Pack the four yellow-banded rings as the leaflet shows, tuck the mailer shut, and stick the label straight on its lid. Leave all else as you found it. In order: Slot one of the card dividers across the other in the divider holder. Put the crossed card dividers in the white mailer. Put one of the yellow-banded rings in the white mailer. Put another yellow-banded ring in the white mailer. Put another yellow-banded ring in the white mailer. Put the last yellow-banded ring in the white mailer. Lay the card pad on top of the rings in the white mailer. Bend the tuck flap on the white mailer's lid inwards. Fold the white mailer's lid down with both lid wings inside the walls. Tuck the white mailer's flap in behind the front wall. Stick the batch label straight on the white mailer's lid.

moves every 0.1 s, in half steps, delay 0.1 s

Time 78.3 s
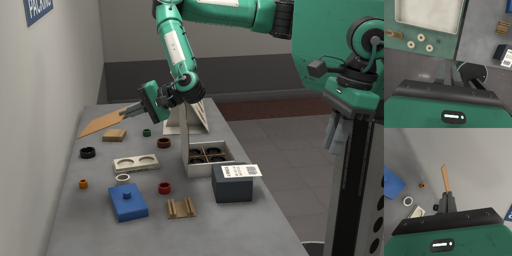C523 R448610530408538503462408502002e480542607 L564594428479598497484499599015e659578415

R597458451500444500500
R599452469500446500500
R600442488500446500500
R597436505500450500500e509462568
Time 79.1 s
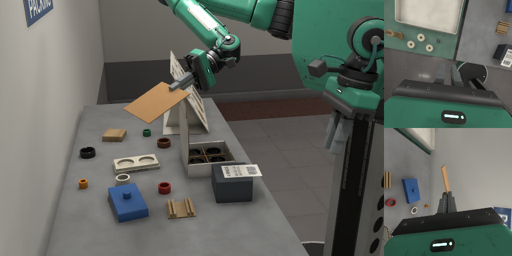C523 R484589523426538444470407477002e483531628 L565594429479598497484499599015e659577415

hold
hold
hold
hold
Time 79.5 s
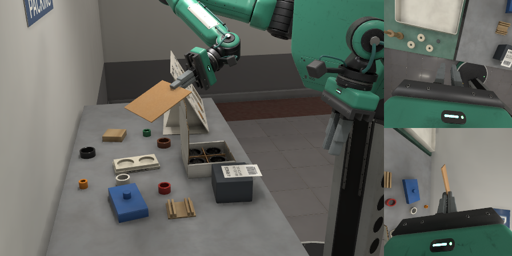C523 R484589523426538444470407477002e483531628 L564594428479598497484499599015e659577415

R502498505
R500498506
hold
hold
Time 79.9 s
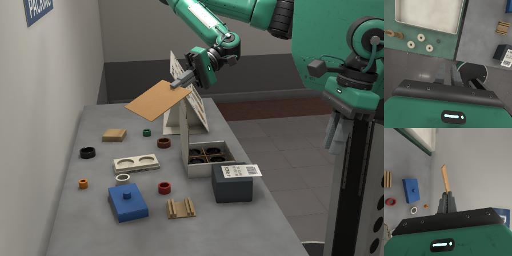C523 R484589524426538444470407477002e483531629 L564594428479598497484499599015e659577415

hold
B498499497
B493497486
B486494472
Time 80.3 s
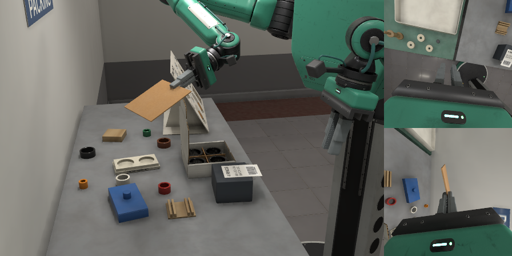C523 R484589525426538444470407477002e483531630 L564594429479598498485499599015e659577416

B479491457
B473489445
B469488436
B465486430
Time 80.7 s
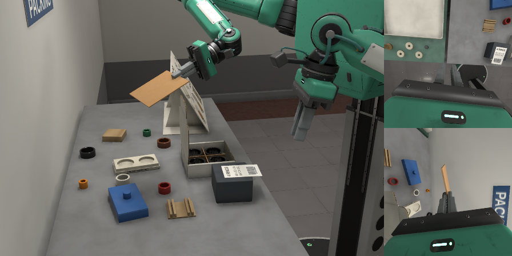C523 R484589555419538455467407482002e496531655 L550594449479598500498499600015e645577421

B464486427
B464486427
B466487431
B470488439
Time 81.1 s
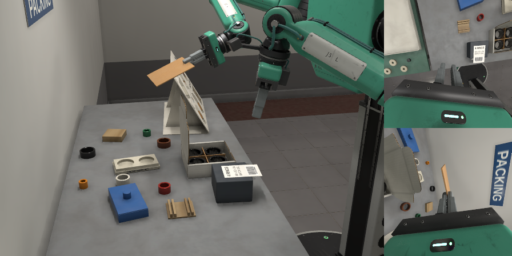C523 R492589600411538473464407489002e525531694 L534594483480598505520499598015e621577435

B475490449
B482492462
B489495477
hold
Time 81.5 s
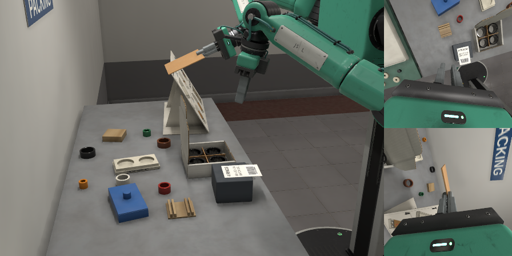C523 R503589628408538485463407494002e551531719 L528594506480598507533500594015e606577448

hold
hold
hold
R506496503
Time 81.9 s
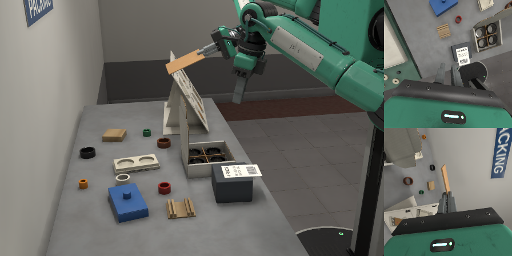C523 R503590628408538486463407494002e553531721 L527594506481598508533499594015e605577449

hold
hold
hold
R502496469
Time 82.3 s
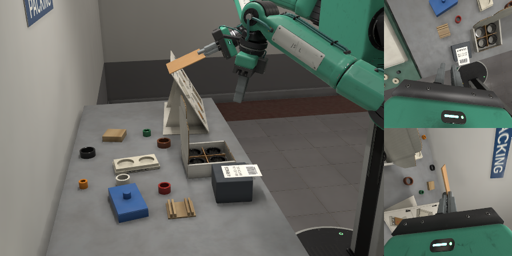C523 R503589628408538486463407494002e553531721 L528594506480598508533499594015e605577449

R507492439
R517490409e441482394
R529490394e440482370
R550498393e443496364
